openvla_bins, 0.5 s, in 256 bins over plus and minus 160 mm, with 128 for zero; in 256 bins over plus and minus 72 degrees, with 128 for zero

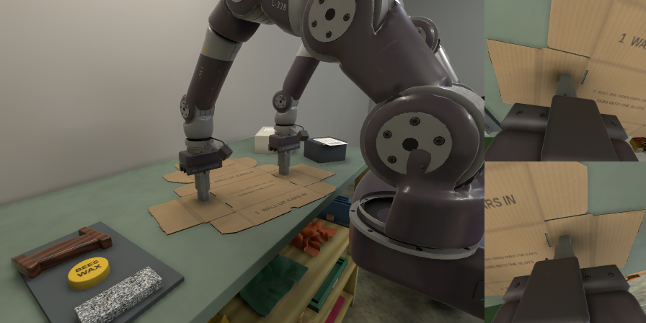R 136 31 804, 2 96 29, 80 -20 57, 0. L -102 88 637, 1 95 31, 79 -20 58, 0. Base. Camera 285, -2 -96 -30

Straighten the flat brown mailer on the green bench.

103 121 148 128 110 122 0 132 130 117 127 111 122 0 128 128 128
